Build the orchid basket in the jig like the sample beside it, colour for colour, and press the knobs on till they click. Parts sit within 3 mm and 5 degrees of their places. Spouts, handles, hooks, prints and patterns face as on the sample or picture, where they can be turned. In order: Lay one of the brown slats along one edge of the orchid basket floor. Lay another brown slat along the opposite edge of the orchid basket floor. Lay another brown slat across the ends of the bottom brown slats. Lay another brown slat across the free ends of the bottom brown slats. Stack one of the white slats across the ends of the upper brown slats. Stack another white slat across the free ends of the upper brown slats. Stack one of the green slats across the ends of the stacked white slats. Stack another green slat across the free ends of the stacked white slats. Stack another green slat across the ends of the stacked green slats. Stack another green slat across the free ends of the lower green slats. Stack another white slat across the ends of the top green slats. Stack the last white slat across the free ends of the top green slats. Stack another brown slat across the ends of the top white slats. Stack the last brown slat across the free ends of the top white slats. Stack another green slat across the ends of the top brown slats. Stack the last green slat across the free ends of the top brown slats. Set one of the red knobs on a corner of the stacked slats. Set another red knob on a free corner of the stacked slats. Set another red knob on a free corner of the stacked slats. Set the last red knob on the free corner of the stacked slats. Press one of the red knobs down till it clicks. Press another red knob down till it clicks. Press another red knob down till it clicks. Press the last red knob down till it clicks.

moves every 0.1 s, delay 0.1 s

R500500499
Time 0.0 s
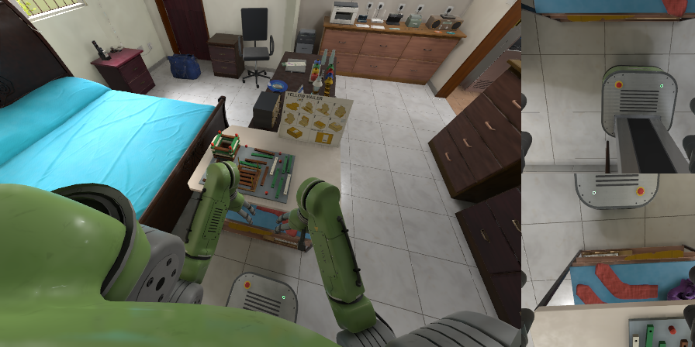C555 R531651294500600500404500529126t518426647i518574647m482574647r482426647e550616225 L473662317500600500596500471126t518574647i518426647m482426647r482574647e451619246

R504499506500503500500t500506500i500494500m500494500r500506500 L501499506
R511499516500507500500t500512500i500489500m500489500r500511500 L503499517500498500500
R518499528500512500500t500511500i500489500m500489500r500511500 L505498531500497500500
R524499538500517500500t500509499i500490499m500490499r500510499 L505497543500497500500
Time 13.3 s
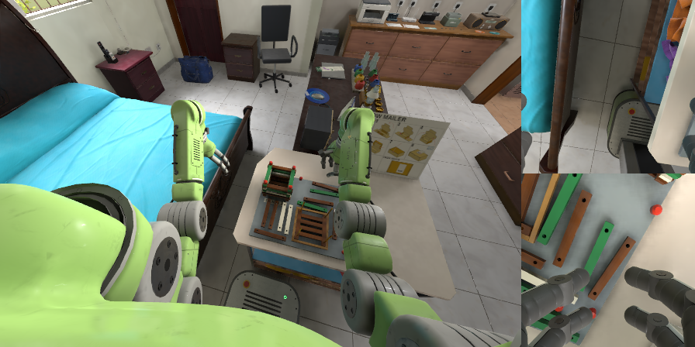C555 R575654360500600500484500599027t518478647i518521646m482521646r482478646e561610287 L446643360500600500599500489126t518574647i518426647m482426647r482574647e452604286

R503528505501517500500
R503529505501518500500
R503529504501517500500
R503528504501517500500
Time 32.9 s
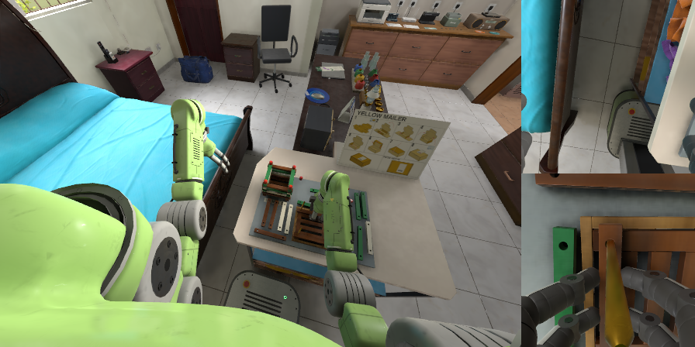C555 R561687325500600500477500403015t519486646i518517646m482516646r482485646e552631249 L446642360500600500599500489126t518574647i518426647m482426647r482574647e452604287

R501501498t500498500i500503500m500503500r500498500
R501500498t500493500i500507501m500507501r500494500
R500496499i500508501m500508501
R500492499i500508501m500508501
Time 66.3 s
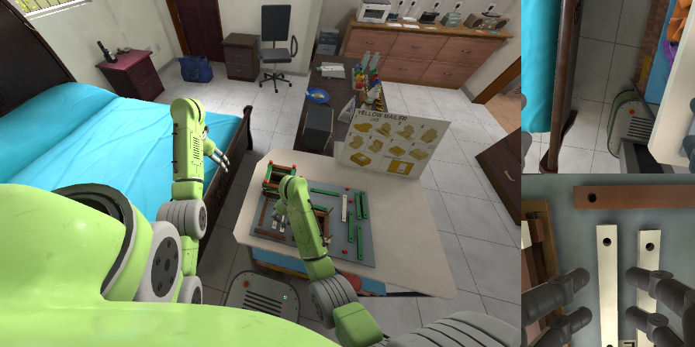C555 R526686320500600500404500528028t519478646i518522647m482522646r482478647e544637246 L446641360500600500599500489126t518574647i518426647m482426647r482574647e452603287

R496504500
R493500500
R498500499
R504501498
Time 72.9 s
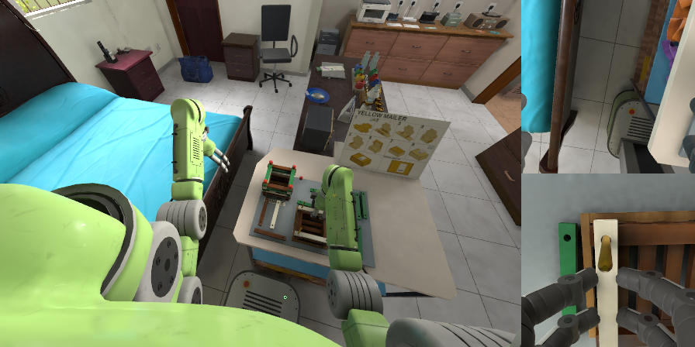C555 R560680324500600500474500403011t519486646i518513645m482513645r482486646e551625248 L446642360500600500599500489126t518574647i518426647m482426647r482574647e452603286

hold
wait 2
Rt500512495i500483493m500484493r500518492
R501501498t500504498i500494498m500494498r500506498
Rt500499500i500501500m500501500r500499500
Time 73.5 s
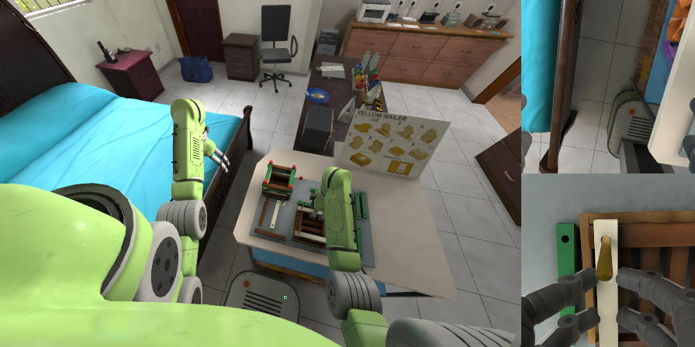C555 R560681324500600500474500403012t519486646i518514646m482513645r482486646e551625248 L446642360500600500599500489126t518574647i518426647m482426647r482574647e452603287

Rt500499500i500501500m500501500r500499500
R500500499t500498500i500501500m500501500r500498500
R500499499t500498500i500502500m500502500r500498500
R500496499t500496500i500505500m500505500r500496500
R501491499500501500500t500496500i500505500m500505500r500496500
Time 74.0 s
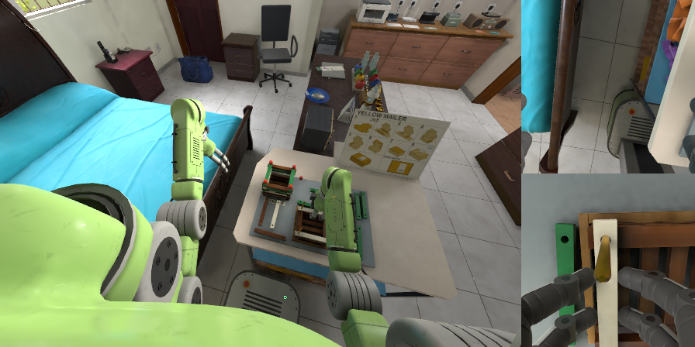C555 R560680324500600500474500403018t519483646i518516646m482516646r482483646e551625248 L446642360500600500599500489126t518574647i518426647m482426647r482574647e452603287

R500483499500504500500i500504501m500504501
R500476499500507500500t500498501i500503501m500503501r500498501
R500470499500512500500
R500468499500516500500i500501500
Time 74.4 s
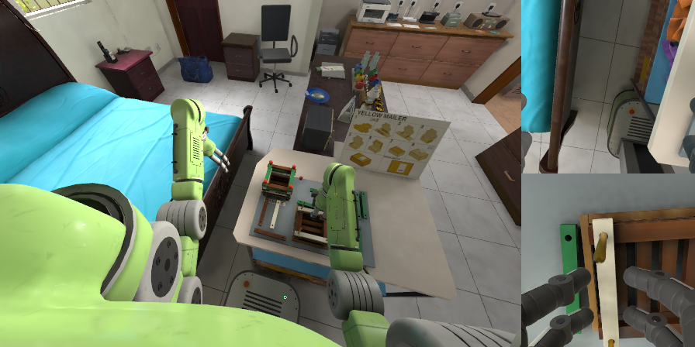C555 R560670324500600500464500407027t519478647i518521647m482521647r482479647e551622249 L446642360500600500599500489126t518574647i518426647m482426647r482574647e452603287

R502468498500518500500
R504470496500519500500
R510475491499519500500
R517483485499519500500
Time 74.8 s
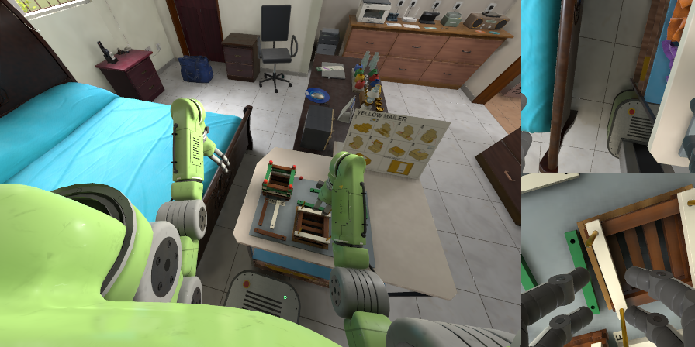C555 R562658322500600500439500421027t519478647i518522647m482522647r482478647e552617249 L446642360500600500599500489126t518574647i518426647m482426647r482574647e452603287

R522494481500519500500
R524503479500519500500
R524509480499518500500
R523513481499518500500
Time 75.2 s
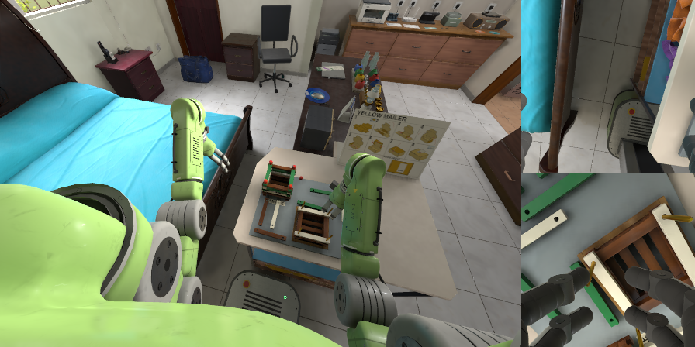C555 R572658314500600500419500441027t519478647i518522647m482522647r482478647e553618243 L446642360500600500599500489126t518574647i518426647m482426647r482574647e452603287

R522514481500519500500
R522515481500519500500
R522515481500518500500
R521516481500518500500
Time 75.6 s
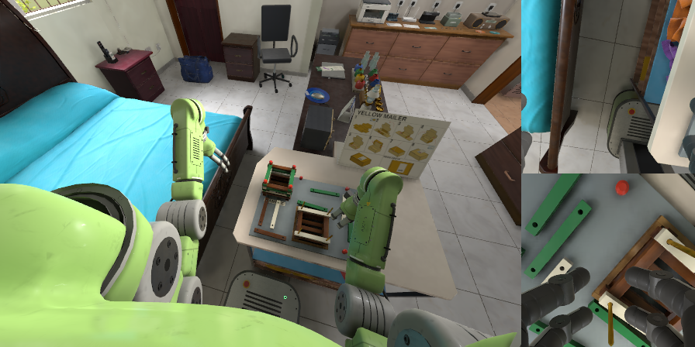C555 R582664306499600501406499467027t519478647i518522647m482522647r482478647e553623238 L446642360500600500599500489126t518574647i518426647m482426647r482574647e452603287

R521516481499519499500
R522516482499519499500
R521516482500519500500
R521516482500519500500
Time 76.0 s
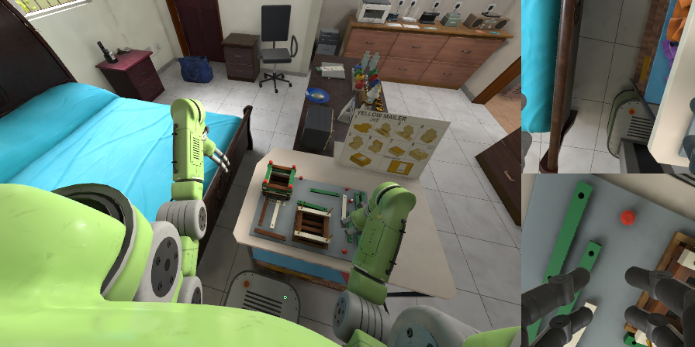C555 R591672298499600500400499495027t519478647i518522647m482522647r482478647e553628234 L446642360500600500599500489126t518574647i518426647m482426647r482574647e452603287

R521516482500518499500
R520517483500518499500e499505495
R516517486500516500500e499504496
R512516489500513500500
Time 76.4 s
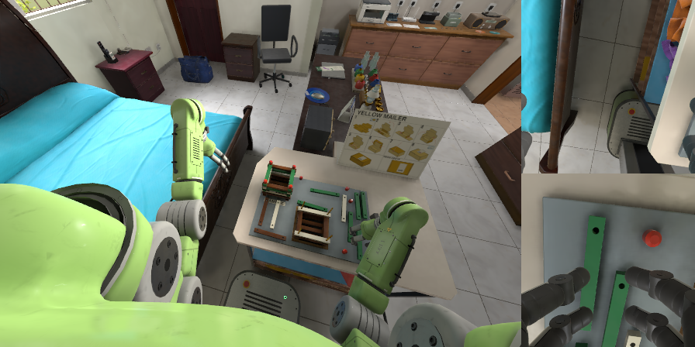C555 R600679291499600500402499522027t519478647i518522647m482522647r482478647e552631232 L446642360500600500599500489126t518574647i518426647m482426647r482574647e452603287

R506509493500508499500
R502502497
hold
hold
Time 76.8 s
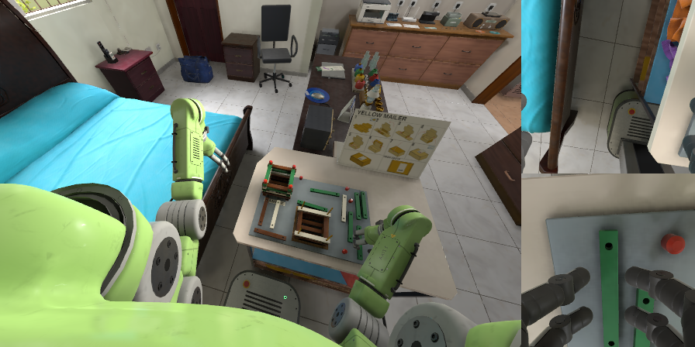C555 R601682290500600500404500529027t519478647i518522647m482522647r482478647e552632232 L446642360500600500599500489126t518574647i518426647m482426647r482574647e452603287

R502505503500500500500
R504512506
R503513504
R501510501
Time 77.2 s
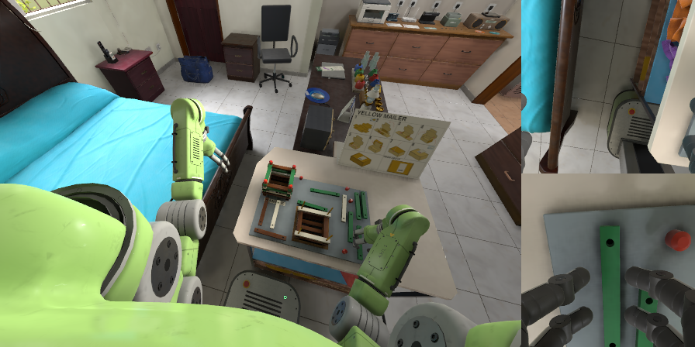C555 R602685292500600500404500529027t519478647i518522647m482522647r482478647e553634233 L446642360500600500599500489126t518574647i518426647m482426647r482574647e452603287

R500508499
R499507498
R499504498
hold
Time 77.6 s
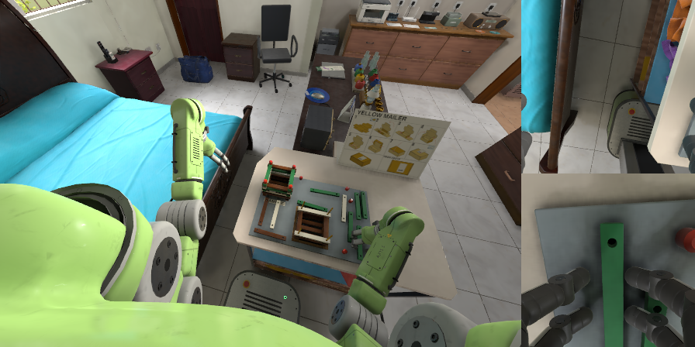C555 R603689292500600500404500529027t519478647i518522647m482521647r482479647e553635233 L446642360500600500599500489126t518574647i518426647m482426647r482574647e452603287

Rr500499500
hold
Rt500503500i500497500m500497500r500503500
R500501500t500506500i500495500m500495500r500505500
hold
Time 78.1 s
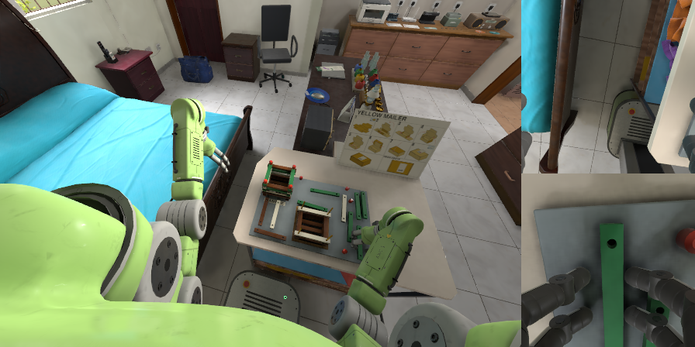C555 R603689292500600500404500529024t519481647i518520647m482519647r482480647e553635233 L446642360500600500599500489126t518574647i518426647m482426647r482574647e452603287

Rt500506500i500495500m500495500r500506500
Ri500495500m500495500r500506500
Rt500503499i500495499m500496499r500506499
R499501500t500510496i500486495m500487495r500515494
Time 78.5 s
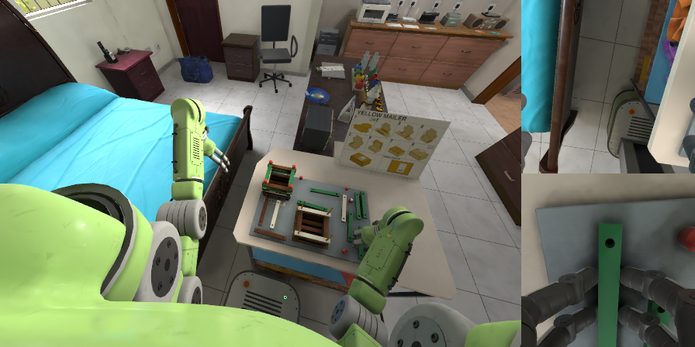C555 R603689292500600500404500529014t519486647i518516647m482514646r482483647e553635233 L446642360500600500599500489126t518574647i518426647m482426647r482574647e452603287

Rt500515493i500480491m500481491r500522490
R499498500t500512495i500483493m500484493r500516493
R498487501t500510496i500485494m500485494r500514495
R495475504m500486494r500513495
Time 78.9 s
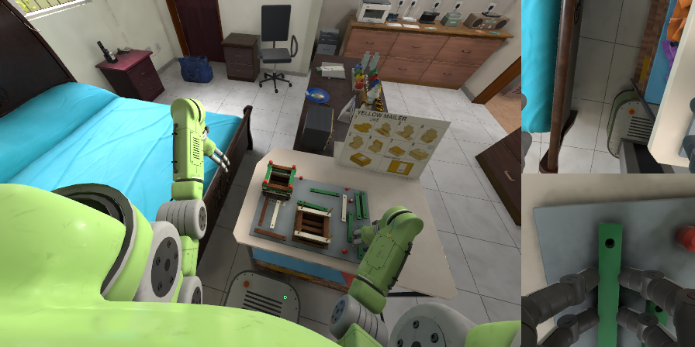C555 R602685293500600500404500529012t519487646i518515646m482513646r482485646e553634233 L446642360500600500599500489126t518574647i518426647m482426647r482574647e452603287

R486468512
R476466521500499500500r500513495
R467467522i500486494m500487495
R461468518500499501500
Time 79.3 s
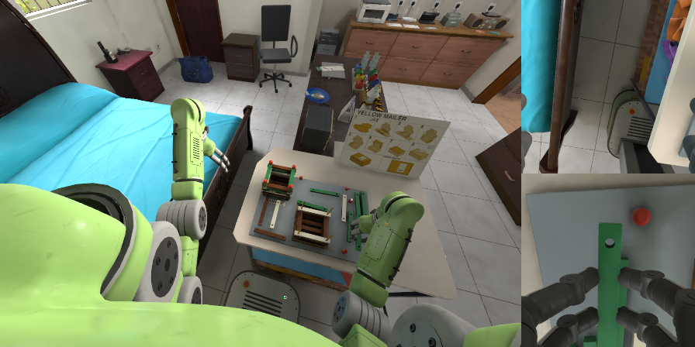C555 R591671301501600500404500528012t519487646i518515646m482513646r482485646e554629236 L446642360500600500599500489126t518574647i518426647m482426647r482574647e452603287

R457469511500499501500
R457472504
R464478500500499501500
R474484498
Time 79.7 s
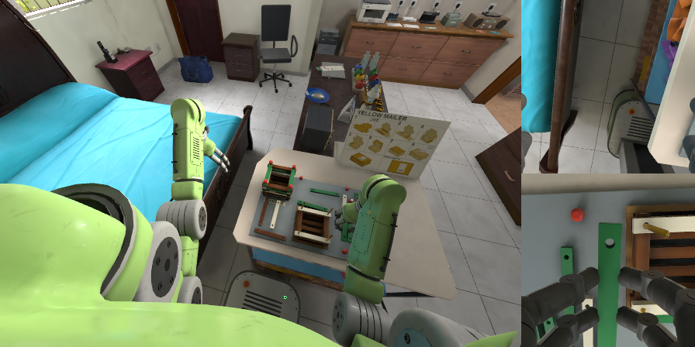C555 R575661303500600500404500527012t519487646i518515646m482513646r482485646e551624235 L446642360500600500599500489126t518574647i518426647m482426647r482574647e452603287

R487491498
hold
hold
R500500500
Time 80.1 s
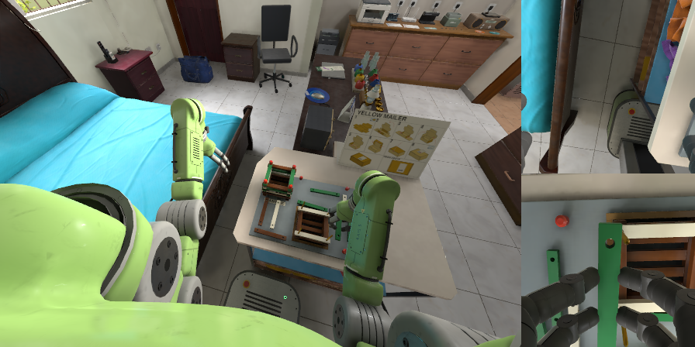C555 R572658303500600500404500527012t519487646i518515646m482513646r482485646e551622234 L446642360500600500599500489126t518574647i518426647m482426647r482574647e452603287

R499500500
R495500501500497500500
R491501502500495500500
R491502503500496500500
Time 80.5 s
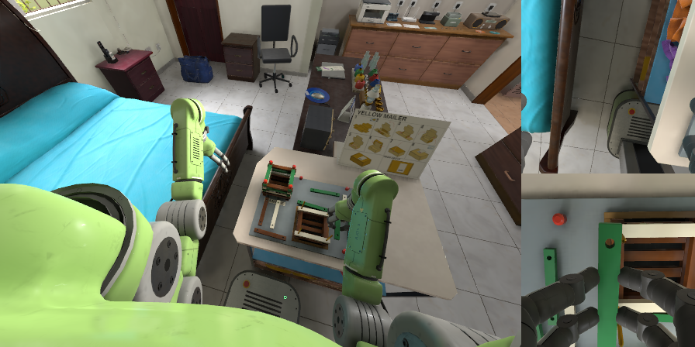C555 R570659304500600500403500523012t519487646i518515646m482513646r482485646e551622234 L446642360500600500599500489126t518574647i518426647m482426647r482574647e452603287

R493504502e499500501
R496506501e499500499
R499508500e499502498
R500513499e499505497
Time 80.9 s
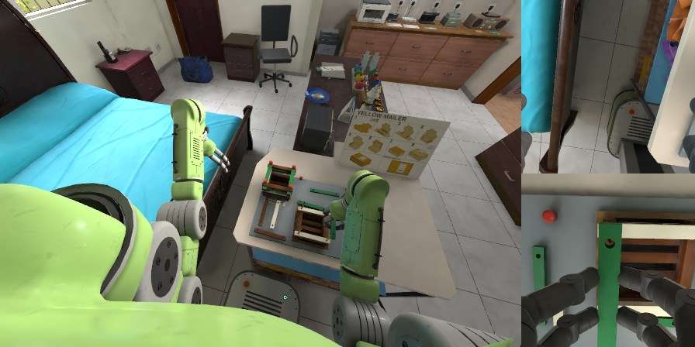C555 R568662305500600500402500521012t519487646i518515646m482513646r482485646e550623234 L446642360500600500599500489126t518574647i518426647m482426647r482574647e452603287

R500519499e499508496
R500527499
R500532499
R501526499
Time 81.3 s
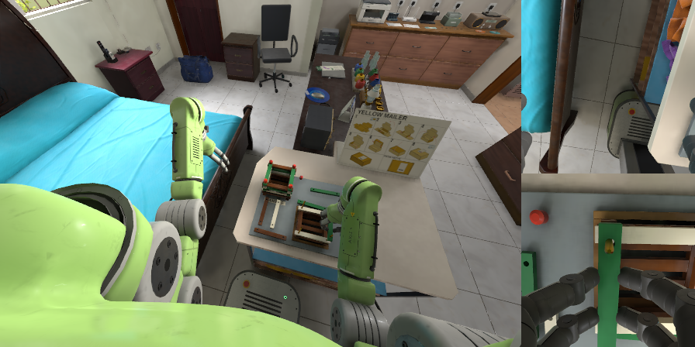C555 R568674305500600499402500522012t519487646i518515646m482513646r482485646e550627233 L446641360500600500599500489126t518574647i518426647m482426647r482574647e452602287

R500517499r500512496
R500508499
hold
hold
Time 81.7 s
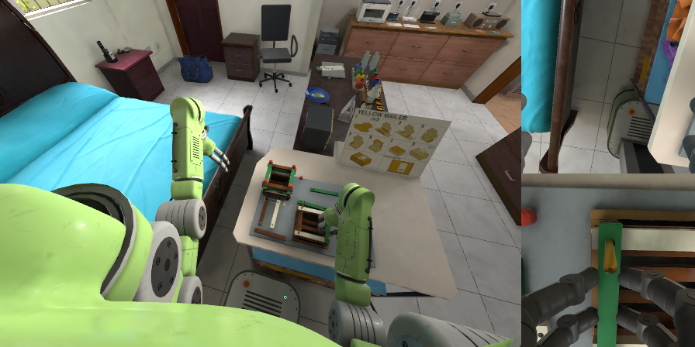C555 R568677305500600500402500522012t519487646i518515646m482513646r482485646e550630232 L446641360500600500599500489126t518574647i518426647m482426647r482574647e452602287

hold
R500501499t500507497i500489496m500491496r500509497
Rt500502499i500496499m500497499r500503499
Rt500499500i500501500m500501500r500499500
Rt500499500i500501500m500501500r500499500
Rt500498500i500502500m500502500r500498500
R500499498t500498500i500502500m500502500r500498500
R500496499t500494500i500506500m500506500r500495500
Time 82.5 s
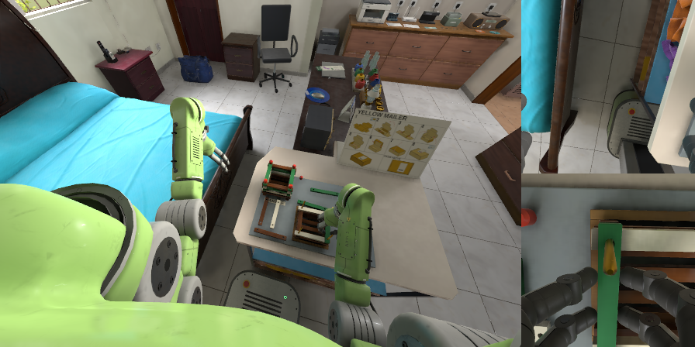C555 R568677305500600500402500522017t519484646i518517646m482516646r482482647e550630232 L446641360500600500599500489126t518574647i518426647m482426647r482574647e452602287

R501491499t500494500i500505500
R502486499i500503500m500505500r500497500
R505484499
R515489500500502500500
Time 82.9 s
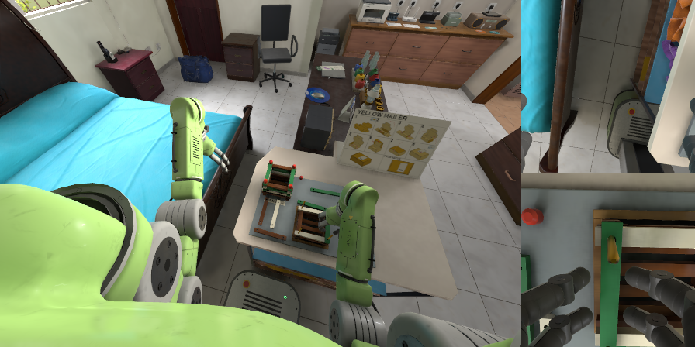C555 R569672305500600500402500521028t519478646i518522646m482521646r482478647e550627233 L446641360500600500599500489126t518574647i518426647m482426647r482574647e452602287

R526496501500503500500m500501501
R536505502500504500500
R542512502500505500500
R541516502500505499500
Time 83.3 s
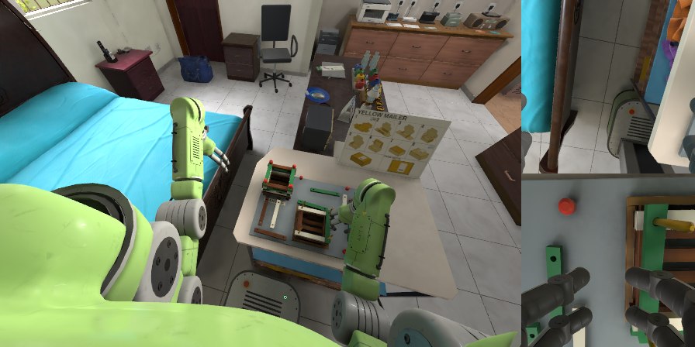C555 R586674306499600500404499528028t519478646i518522646m482522647r482478647e553627237 L446641360500600500599500489126t518574647i518426647m482426647r482574647e452602287

R538517501500505499500
R527515500501504499500
R516513500501502499500
R507507500500501499500
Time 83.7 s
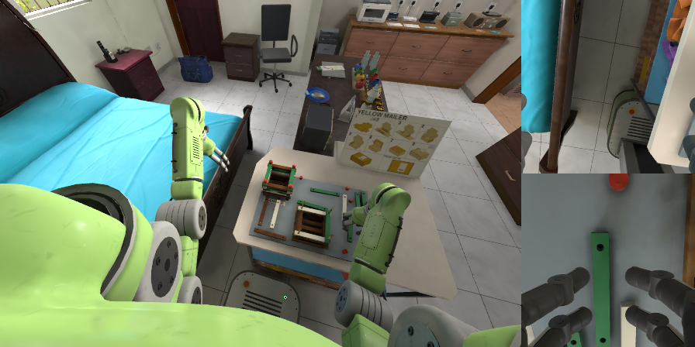C555 R595680307500600500405500533028t519478646i518522646m482522647r482478647e557630241 L446641360500600500599500489126t518574647i518426647m482426647r482574647e451602287

R501502499
hold
hold
R500506500
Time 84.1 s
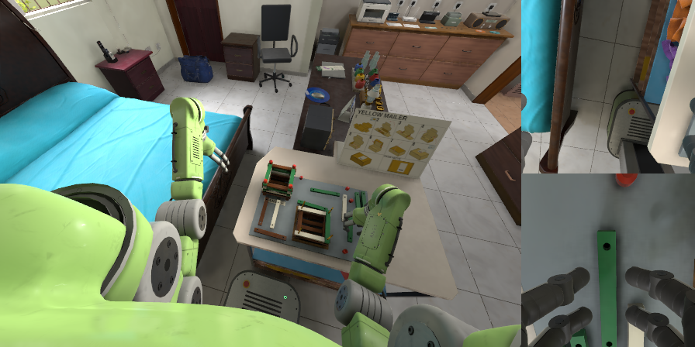C555 R596681307500600500406500533028t519478646i518522646m482522647r482478647e557630241 L446641360500600500599500489126t518574647i518426647m482426647r482574647e452602287

R501512501
R501512501
R500510500
R500508499
